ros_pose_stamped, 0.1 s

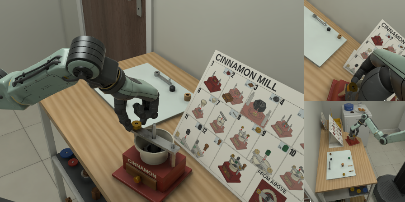R 469 -544 147, 0 0 -100, 99 -10 0, 11, tips 20 36 148, 21 78 150, 8 54 83, -14 50 75. Base. Camera 47 -1087 668, 55 63 -55, 75 -66 0
pose: {position: {x: 0.4689, y: -0.5439, z: 0.1467}, orientation: {x: 0.743, y: 0.670, z: 0.001, w: 0.002}}
gripper: {position: 0.0113}
thumb: {thumb_x: 0.0202, thumb_y: 0.0356, thumb_z: 0.1484}
index: {index_x: 0.0207, index_y: 0.0780, index_z: 0.1499}
middle: {middle_x: 0.0083, middle_y: 0.0541, middle_z: 0.0833}
ring: {ring_x: -0.0136, ring_y: 0.0500, ring_z: 0.0749}
base: {forward: 0.0000, left: 0.0000, turn_left: 0.000}

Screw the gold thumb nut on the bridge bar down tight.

pose: {position: {x: 0.4686, y: -0.5436, z: 0.1469}, orientation: {x: 0.743, y: 0.669, z: 0.000, w: 0.001}}
gripper: {position: 0.0167}
thumb: {thumb_x: 0.0203, thumb_y: 0.0321, thumb_z: 0.1484}
index: {index_x: 0.0212, index_y: 0.0819, index_z: 0.1498}
middle: {middle_x: 0.0083, middle_y: 0.0541, middle_z: 0.0826}
ring: {ring_x: -0.0136, ring_y: 0.0501, ring_z: 0.0745}
base: {forward: -0.0002, left: 0.0000, turn_left: 0.000}
